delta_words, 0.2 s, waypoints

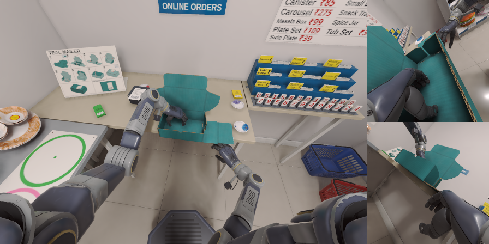R 182 689 358, -33 73 60, -36 -69 63, 42, tips 15 18 124, 21 75 126, 4 75 125, -13 75 121, -27 77 109. L -38 604 490, 1 100 3, -99 1 -10, 59, tips 15 -9 124, 21 -83 125, 4 -82 125, -13 -83 122, -28 -86 109. Base. Head 0 50. Camera 1471, 0 77 64, 100 0 0

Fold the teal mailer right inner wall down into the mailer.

R down 1 away 1 tipaway 0 close 1t500500500r500500500l500500500 L left 2 down 16 near 3 tipnear 3 tipright 1 close 15t500495500i500501500m500500500r500500500l500500500 B500500500
